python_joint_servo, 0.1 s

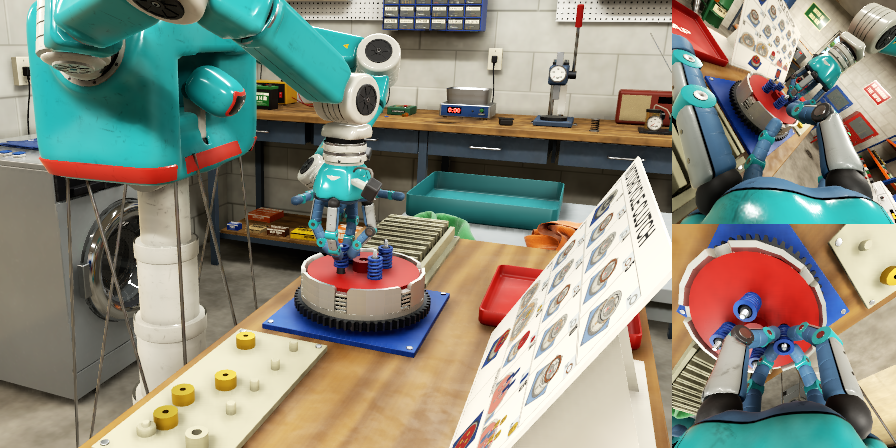R joints 96 58 -108 109 -84 59 70, 428 -235 954, -1 -1 -100, -100 9 0, 17, tips 0 -15 122, 14 0 122, 0 15 122, -15 0 123. L joints 84 25 -127 113 -55 -72 -39, 388 -44 979, 52 -85 1, 0 2 100, 12, tips 0 13 123, 96 0 109, 0 -13 123, -93 0 111. Torso joints 508. Base. Camera 657 -1074 1242, -26 92 -28, 96 28 2
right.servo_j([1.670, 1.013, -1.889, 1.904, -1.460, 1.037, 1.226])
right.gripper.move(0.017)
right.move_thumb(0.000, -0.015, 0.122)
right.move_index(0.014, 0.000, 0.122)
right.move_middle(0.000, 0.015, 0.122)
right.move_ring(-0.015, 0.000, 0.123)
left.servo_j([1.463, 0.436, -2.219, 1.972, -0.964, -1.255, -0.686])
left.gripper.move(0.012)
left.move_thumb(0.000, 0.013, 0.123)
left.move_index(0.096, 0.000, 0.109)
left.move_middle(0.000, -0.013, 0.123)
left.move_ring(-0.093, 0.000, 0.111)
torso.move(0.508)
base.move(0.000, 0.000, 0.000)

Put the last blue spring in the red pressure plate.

right.servo_j([1.659, 1.007, -1.892, 1.900, -1.471, 1.030, 1.229])
right.gripper.move(0.002)
right.move_thumb(0.000, -0.006, 0.118)
right.move_index(0.000, 0.000, 0.115)
right.move_middle(0.000, 0.002, 0.115)
right.move_ring(0.001, 0.000, 0.114)
left.move_thumb(0.000, 0.012, 0.123)
left.move_ring(-0.096, 0.000, 0.108)
